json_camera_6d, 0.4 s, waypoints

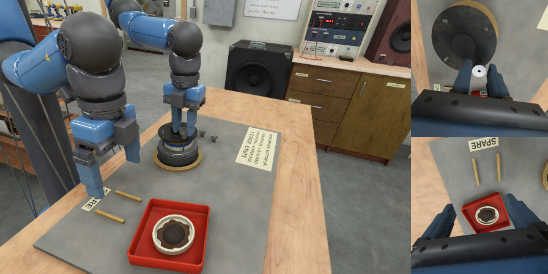R -167 64 414, -7 85 52, 33 -47 81, 94. L -58 -23 602, -7 85 52, 94 23 -26, 31. Base. Camera 1287, 7 -85 -52
{"right": {"position": [-0.167, 0.064, 0.414], "rotation": [-0.940, -0.231, 0.251, 0.334, -0.474, 0.815], "gripper": 0.094}, "left": {"position": [-0.058, -0.023, 0.602], "rotation": [0.342, -0.470, 0.814, 0.937, 0.232, -0.261], "gripper": 0.031}, "base": [0.000, 0.000, 0.000]}

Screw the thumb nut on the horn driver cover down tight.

{"right": {"position": [-0.167, 0.064, 0.414], "rotation": [-0.940, -0.230, 0.252, 0.334, -0.474, 0.814], "gripper": 0.094}, "left": {"position": [-0.058, -0.023, 0.603], "rotation": [-0.565, -0.461, 0.684, 0.822, -0.245, 0.514], "gripper": 0.031}, "base": [0.000, 0.000, 0.000]}
